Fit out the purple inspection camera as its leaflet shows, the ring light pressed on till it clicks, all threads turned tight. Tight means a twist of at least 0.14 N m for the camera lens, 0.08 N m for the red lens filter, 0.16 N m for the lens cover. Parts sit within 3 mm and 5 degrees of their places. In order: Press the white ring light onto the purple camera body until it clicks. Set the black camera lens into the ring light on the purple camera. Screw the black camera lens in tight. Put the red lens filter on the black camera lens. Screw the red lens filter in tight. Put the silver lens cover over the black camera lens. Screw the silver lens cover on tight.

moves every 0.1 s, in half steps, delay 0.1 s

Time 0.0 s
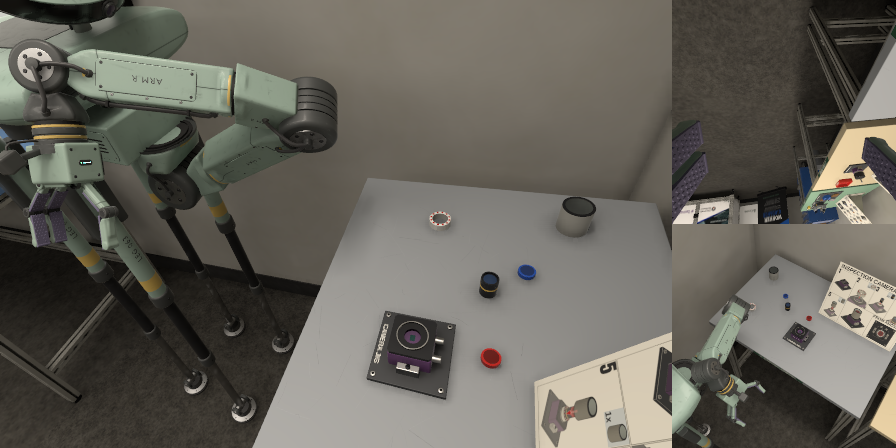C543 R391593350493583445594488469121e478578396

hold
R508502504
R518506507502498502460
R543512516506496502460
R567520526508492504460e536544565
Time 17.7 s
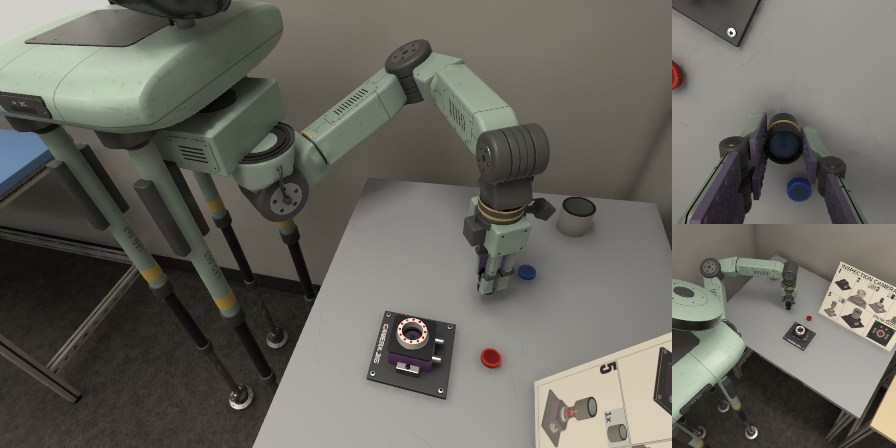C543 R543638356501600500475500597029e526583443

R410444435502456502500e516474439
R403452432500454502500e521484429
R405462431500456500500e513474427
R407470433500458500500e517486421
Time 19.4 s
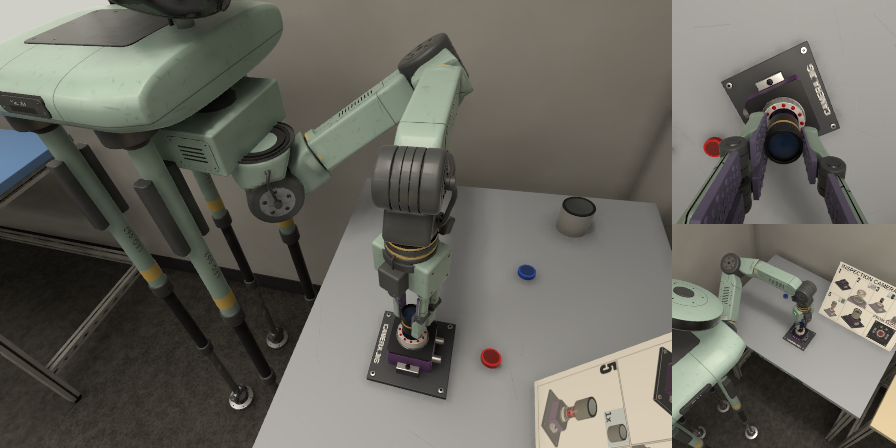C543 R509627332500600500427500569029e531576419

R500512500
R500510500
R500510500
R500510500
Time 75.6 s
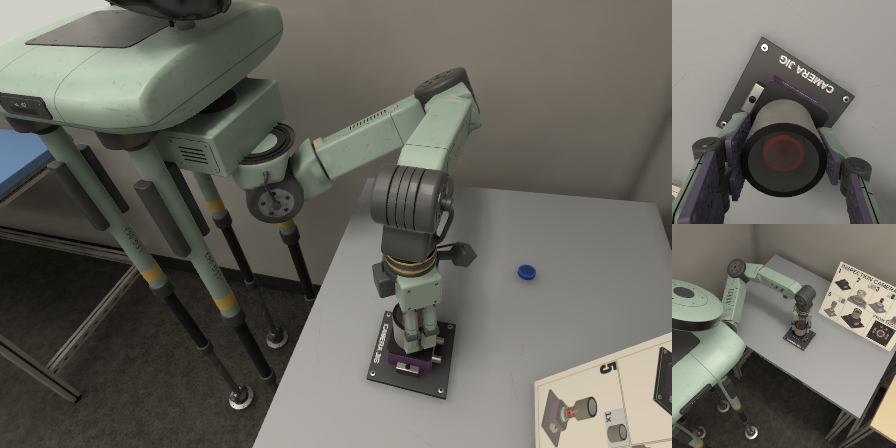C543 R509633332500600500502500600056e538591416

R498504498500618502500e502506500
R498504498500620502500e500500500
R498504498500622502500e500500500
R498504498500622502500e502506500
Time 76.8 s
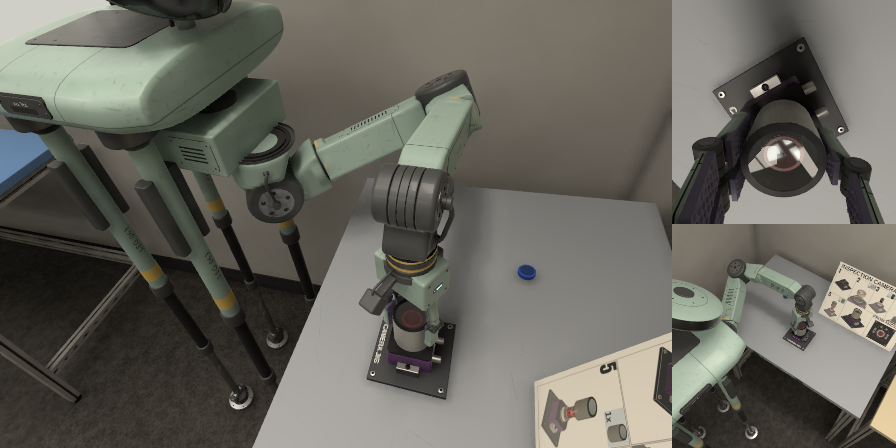C543 R510633332501600500549499413056e537590416

R494504500502622502500e500500498
R494504500502622502500e502504496
R494504500502622502500e500498498
R494504500502622502500e502504494
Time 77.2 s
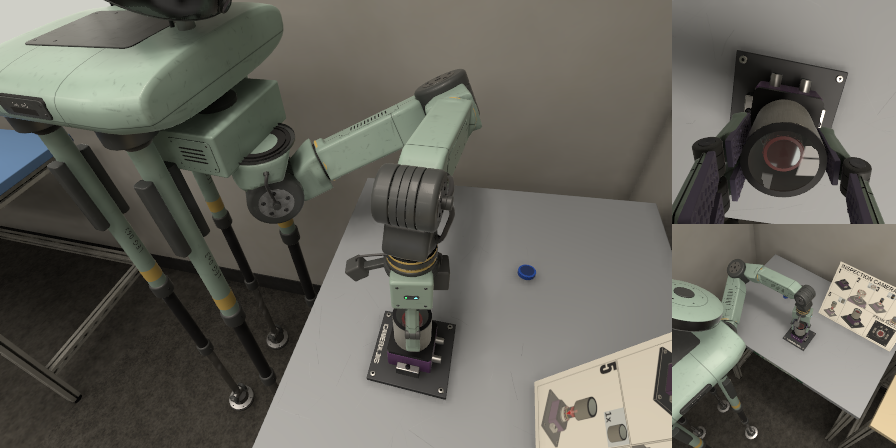C543 R510633332501600499466499406056e537590416

R494504500502624502500e500500496
R494504500502622500500e506514492
R496504500502620500500e508518492
R496502502502614500500e504510494
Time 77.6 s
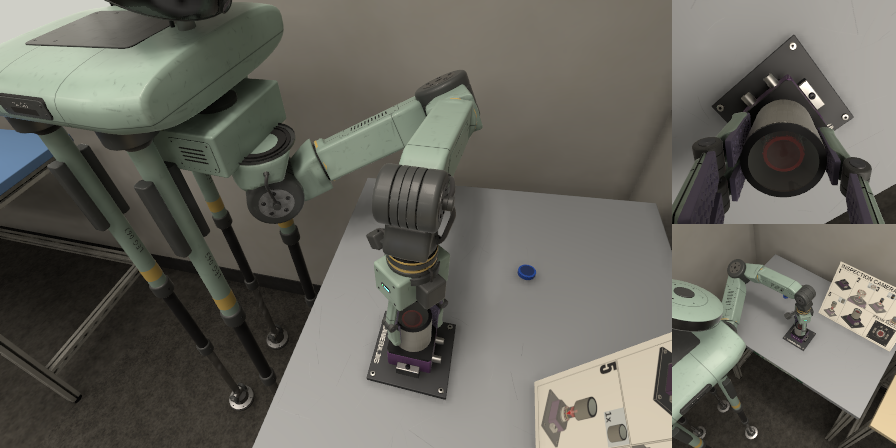C543 R510633332500600499406500466056e538593415

R496502502502574500500
R496502500500530500500
hold
R496502500500502500500
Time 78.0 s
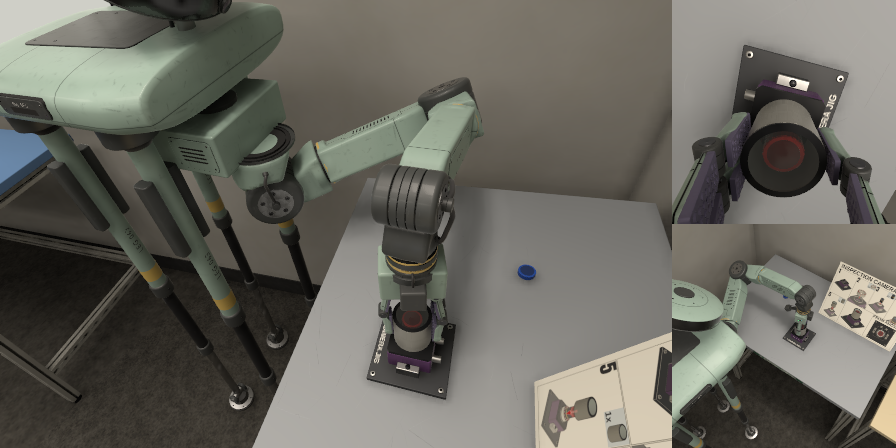C543 R510633332500600500400500509056e538594415

R496504502500502500511
R498504502
R500502502500492500500
R502500500500450500500e490472510
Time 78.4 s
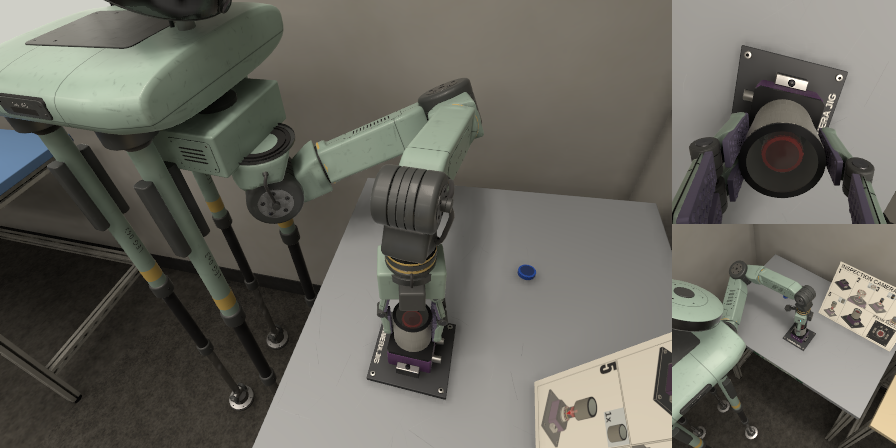C543 R509633332500600500400500509064e538594415

R500500500500404500500
R500500500500382500500
R500500500500376500500
R500500500500376500500e488472508
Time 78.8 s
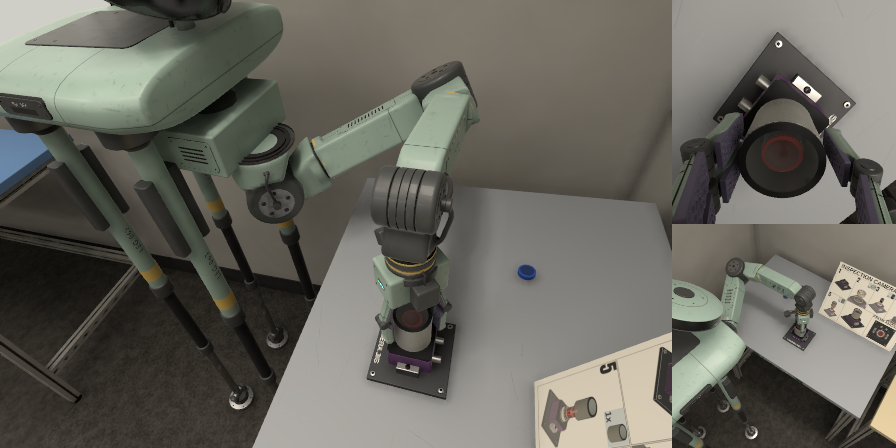C543 R509633332500600500417500444067e534583418

R500498500500378500500e498496502
R500500500500380500500e500500500
R500500500500380500500e500500500
R500500500500380500500e504508500
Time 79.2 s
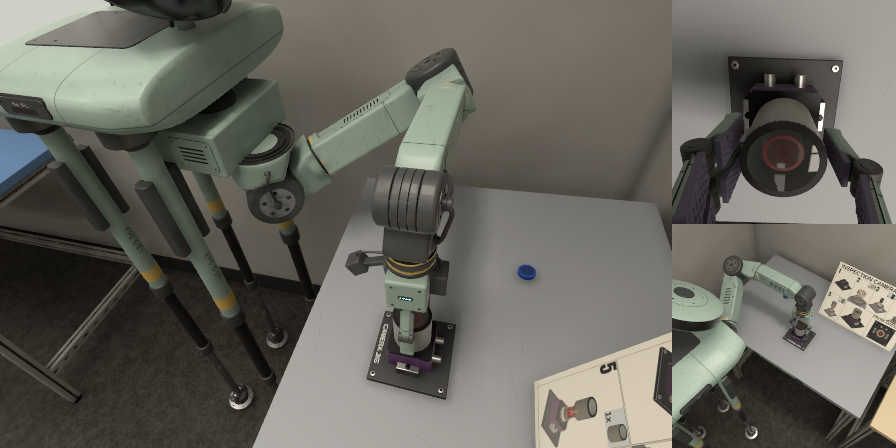C543 R509633332500600500492500400067e534582418

R500500500500376500500e500498502
R500500500500376500500e500498502
R500500500500376500500e502504500
R500500500500376500500e500504500
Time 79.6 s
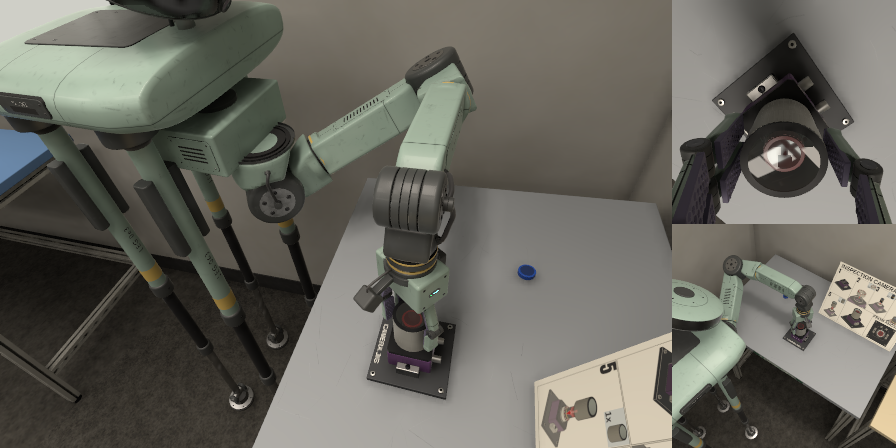C543 R509633332500600500573500432067e534582419

R500500500500378500500e500502500
R500500500500378500500e500500500
R500500500500376500500e498494500
R500500500502378500500e500500498
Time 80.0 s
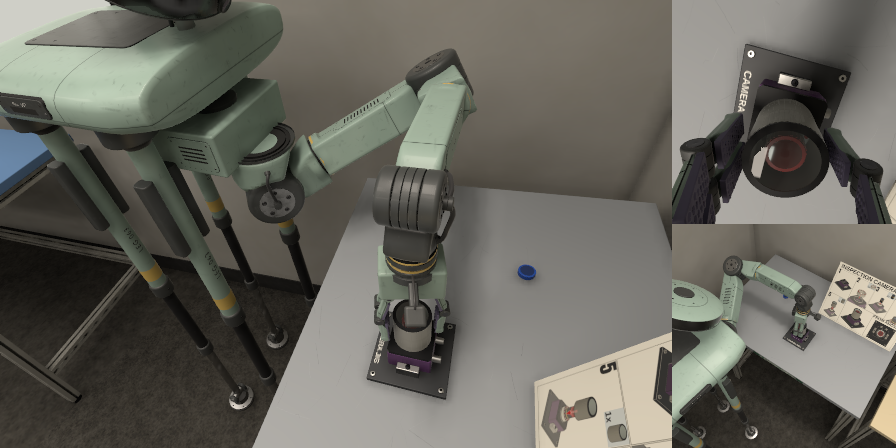C543 R509633332500600500599500514067e534582419

R500500500502376500500e504508498
R500500500500376500500e498498500
R500500500500388498481e500500500
R500500500500428498500e504508498
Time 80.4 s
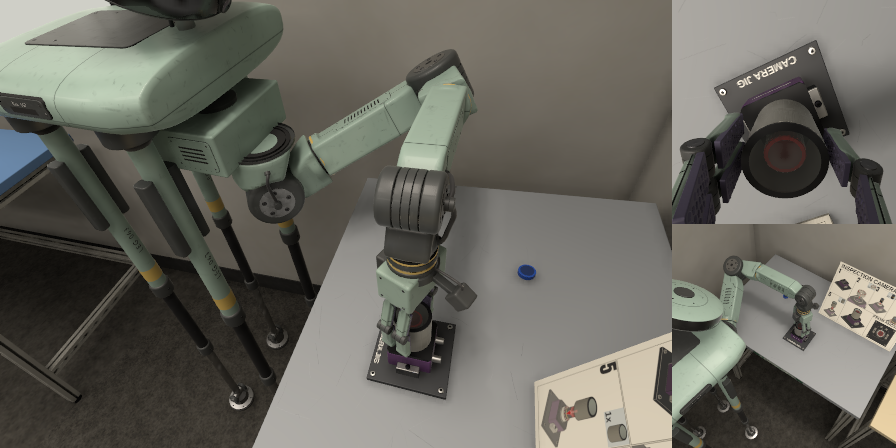C543 R510633332500600500551500586067e534582419

R500500500500474500500
hold
R500500500500508500500
R500500500500550500500
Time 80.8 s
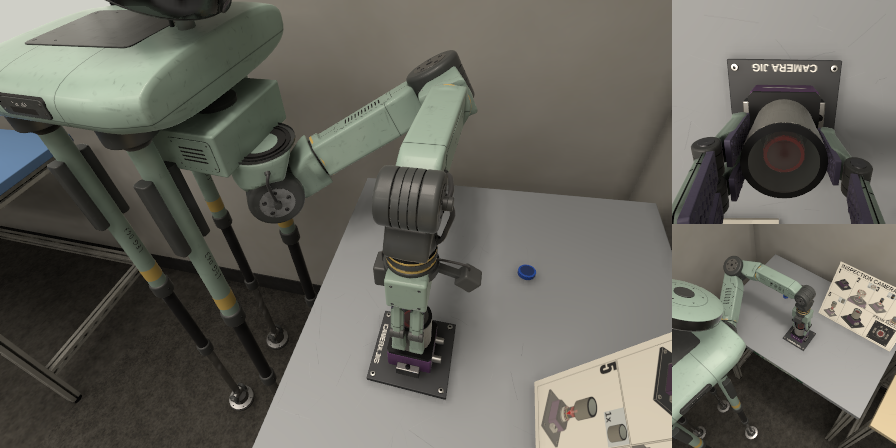C543 R510633332500600500532500595057e535583418

R500500500500596500500
R498500500500618502500e517544485
R498500500500624502500e510526490
R498500500500624500500e502504498
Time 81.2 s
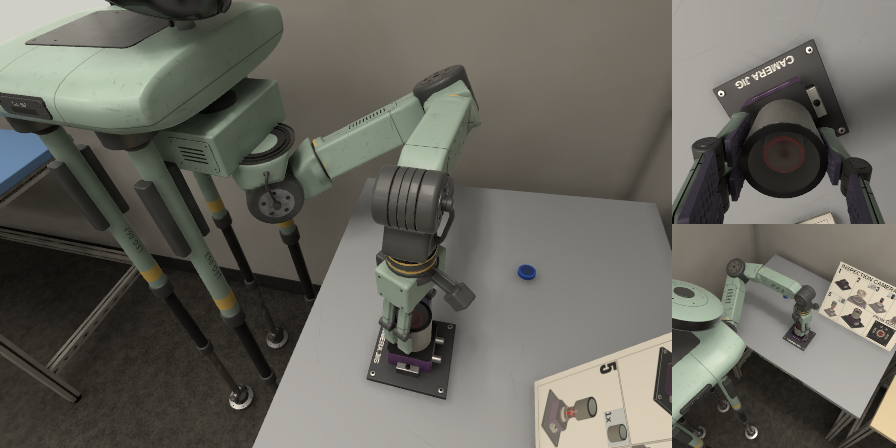C543 R510633332500600500585500553056e537591416

R498500500500620500500e502506498
R498500500500620502500e500500500
R498500500500622502500e500502498
R498500500500624502500e500500500
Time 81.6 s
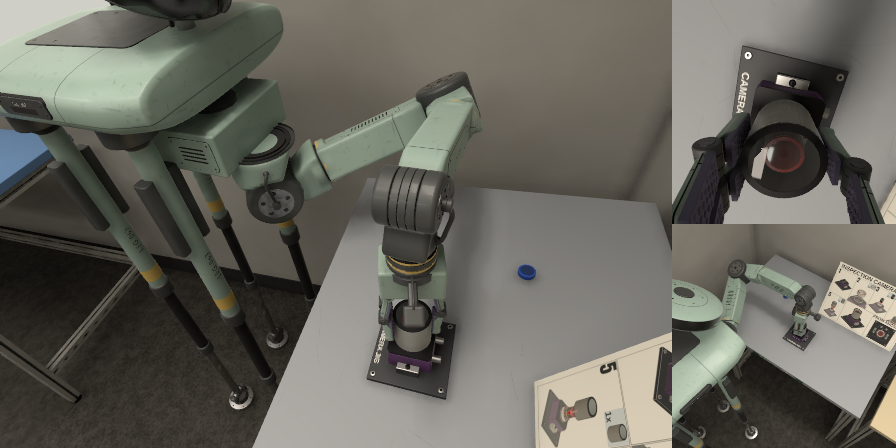C543 R510633332500600500595500467056e538591416

R498500500500622502500e498494504
R498500500500622502500e500500498
R498500500500622502500e500500498
R498500500500624502500e500500498
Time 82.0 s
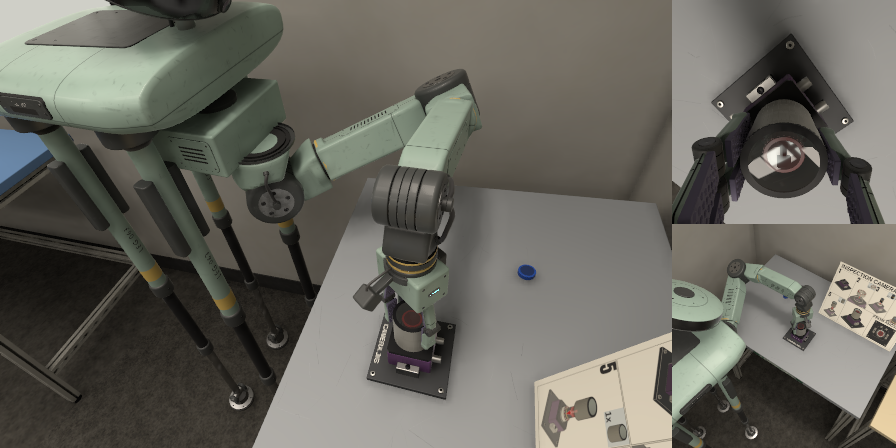C543 R510633332500600500534500406056e538591416

R498500500500624500500e500502494
R498500500500622500500e498496498
R498500500502624500500e502504496
R498500500502622500500e502502498
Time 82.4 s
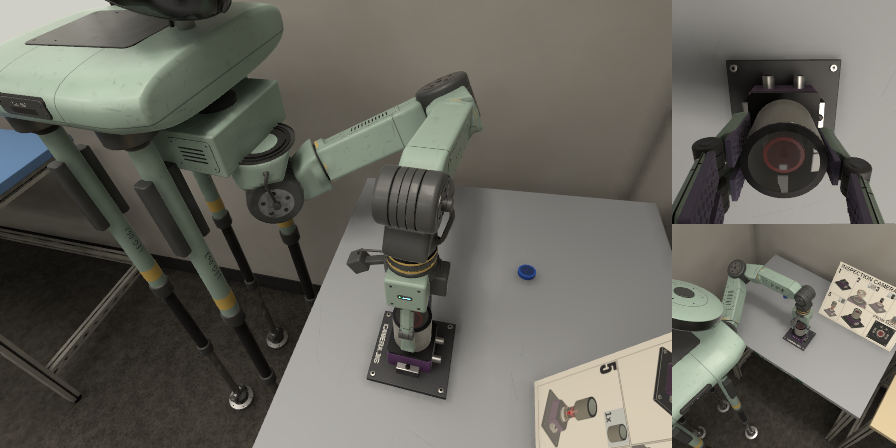C543 R510633332500600500447500415056e538591416

R498500500502622500500e502502498
R498500500502624500500e500498498
R498500500502616500500
R498500500500574500500e506516492
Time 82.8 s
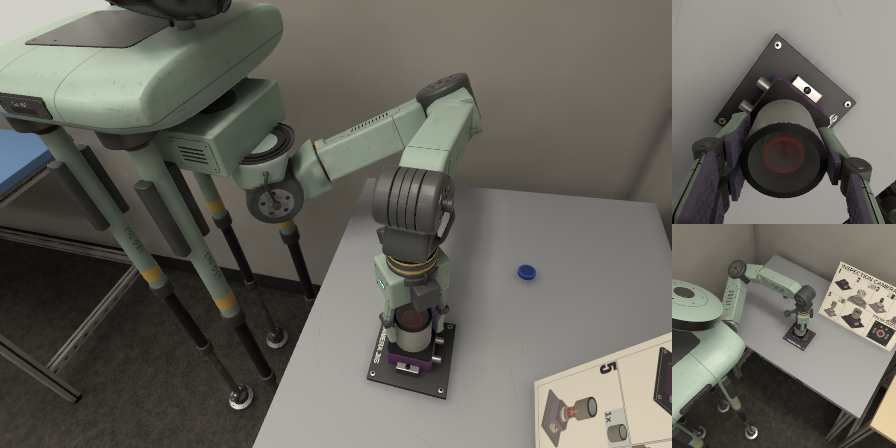C543 R510633332500600500401500488056e538593415

hold
hold
hold
R498500500500500500511
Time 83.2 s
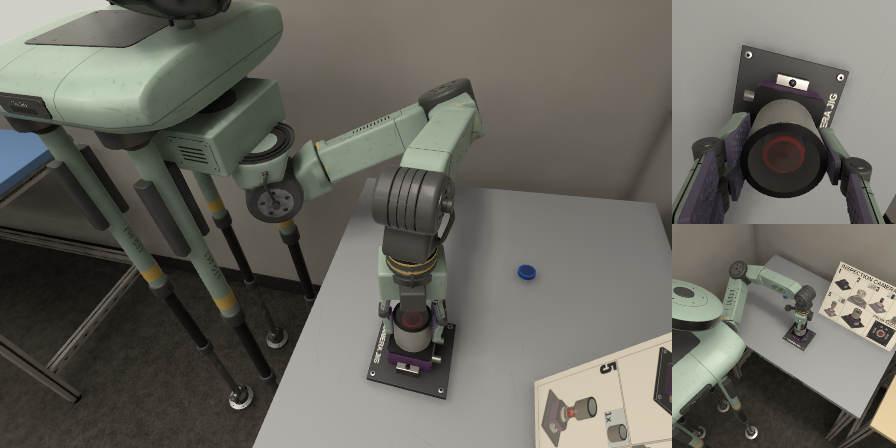C543 R510633332500600500400500510056e539594415

R498500500500492500500
R498500500500450500500
R500500500500404500500
R502498500500380500500
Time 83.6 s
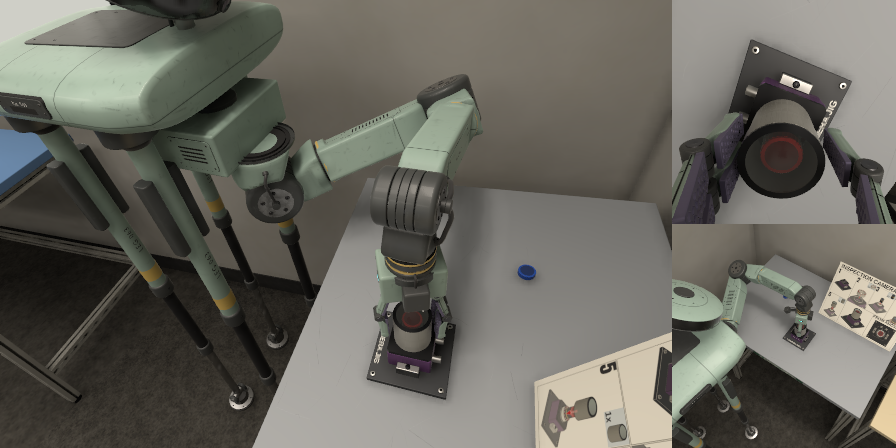C543 R509633332500600500403500475067e537590416

R502498500500376500500
R500500500500376500500e484466511
R500500500500378500500e490480506
R500500500500378500500e496492502
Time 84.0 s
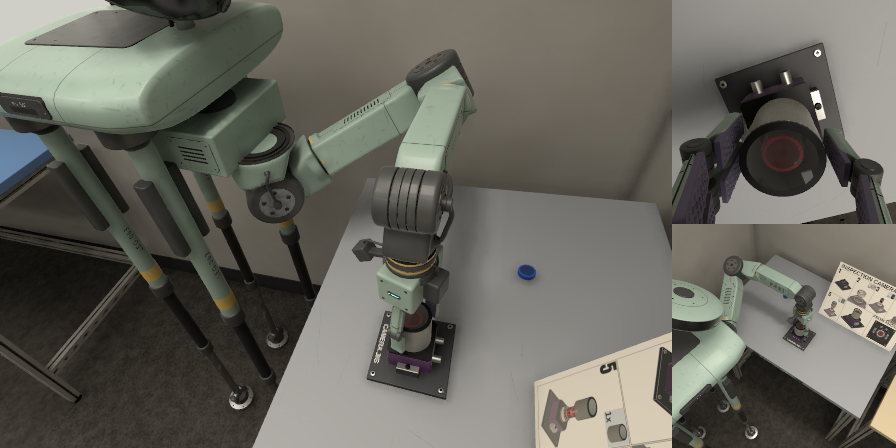C543 R509633332500600500460500408067e534582419

R500500500500380500500e504506500
R500500500500380500500e504510500
R500500500500378500500e500500502
R500500500500376500500e500500500
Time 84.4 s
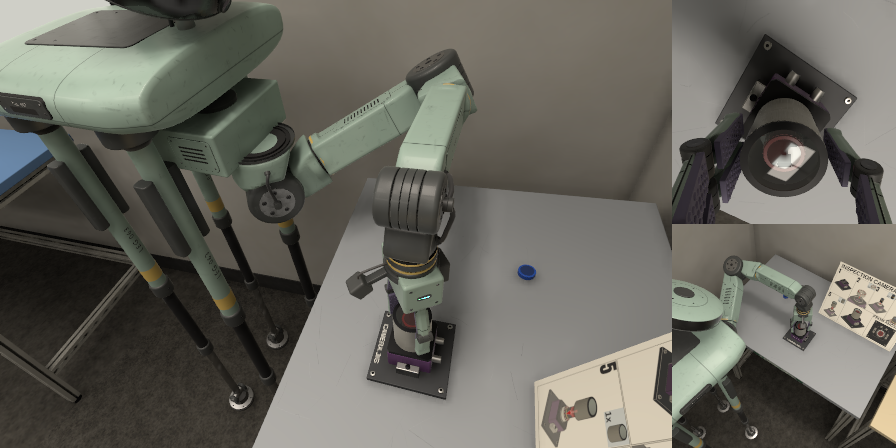C543 R510633332500600500546500411067e534582418

R500500500500376500500e500500500
R500500500500376500500e500500500
R500500500500376500500e502506498
R500500500500378500500e498496500
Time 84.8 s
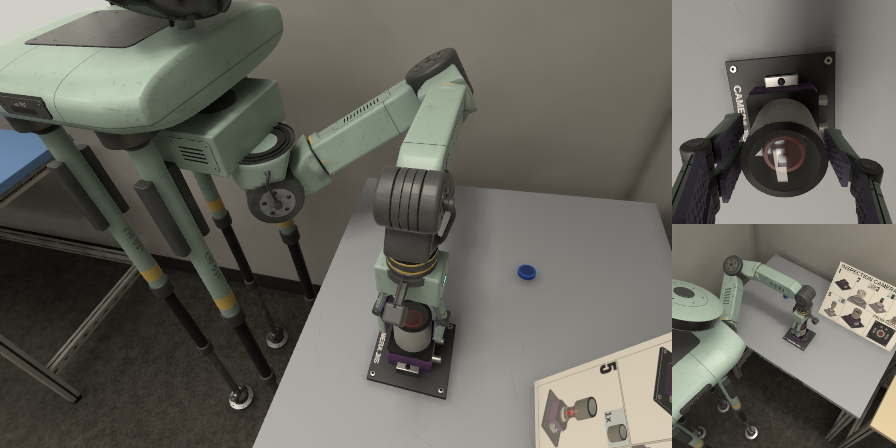C543 R509633332500600500598500481067e534583419

R500500500500380500500e498496500
R500498500502378500500e502502498
R500500500500378500500e502506498
R500500500500376498500e500500500
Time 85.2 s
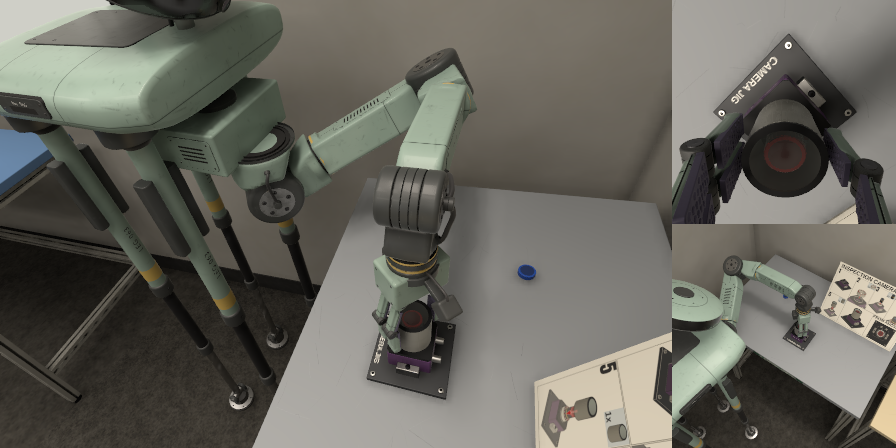C543 R510633332500600500577500564067e534583419

R500500502500384498481e496494502
R500500500500426500500
hold
R500500500
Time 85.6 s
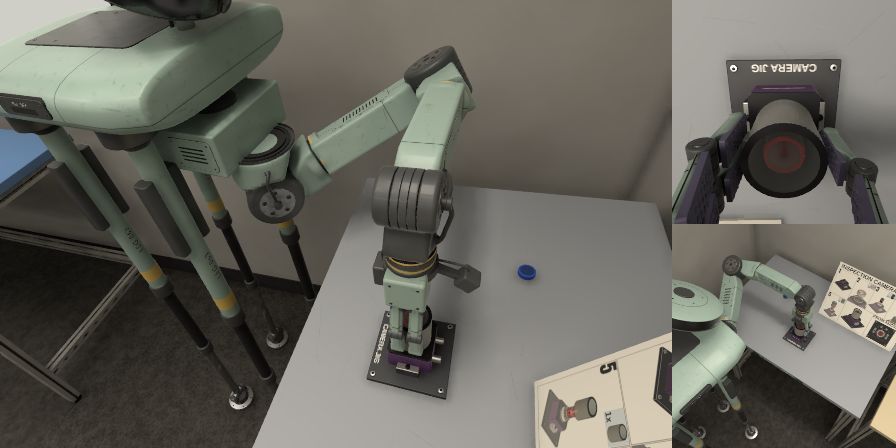C543 R510633332500600500531500595057e533581419

R498500500500508500500
R498500500500550500500e514530491
R498500500500596500491
R498500498500622502500
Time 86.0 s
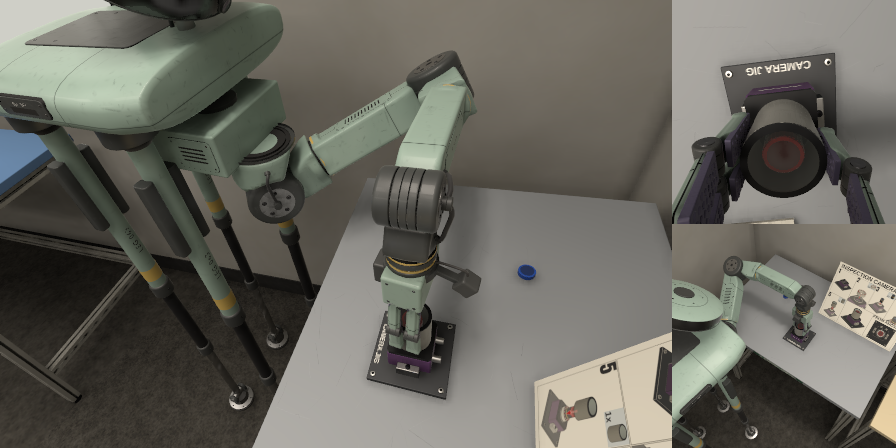C543 R510633332500600500561500579056e536587418

R498500498500626502500e512528488
R498500498500626502500e506514492
R498500500500624500500e502506498
R498500500500626502500e498496502
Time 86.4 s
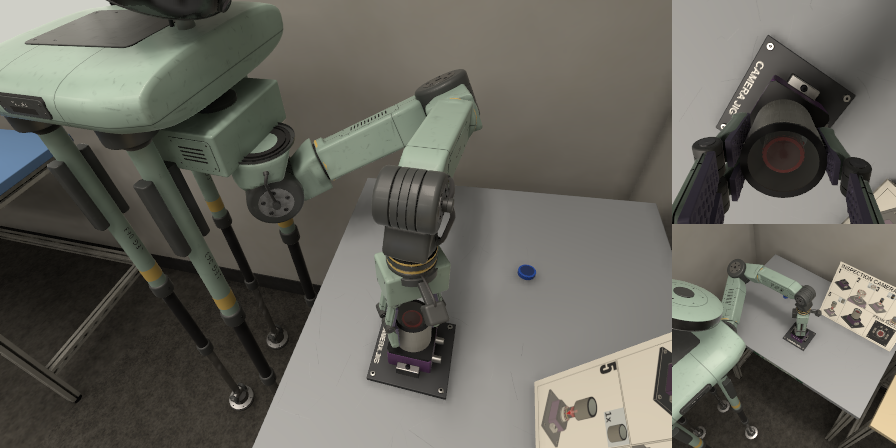C543 R510633332500600500600500501056e538591416

R498500500500624502500e500500500
R498500500500626502500e500498500
R498500500500626502500e502504498
R496500500500624502500e502506498
